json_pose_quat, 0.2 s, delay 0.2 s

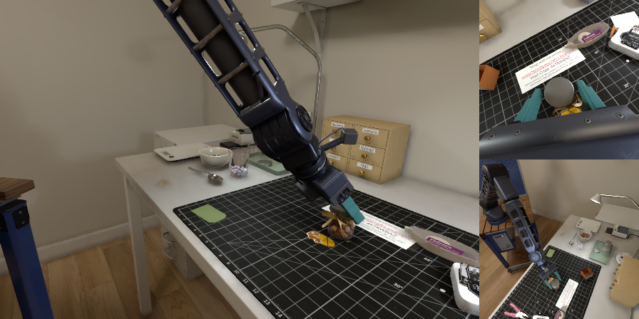R 970 329 64, 60 30 -75, 45 -89 0, 68. Camera 838 -188 321, -15 94 -31, 99 16 2
{"arm": {"position": [0.970, 0.329, 0.064], "rotation": [0.082, -0.909, -0.217, -0.347], "gripper": 0.068}}

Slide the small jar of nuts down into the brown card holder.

{"arm": {"position": [0.970, 0.330, 0.074], "gripper": 0.043}}
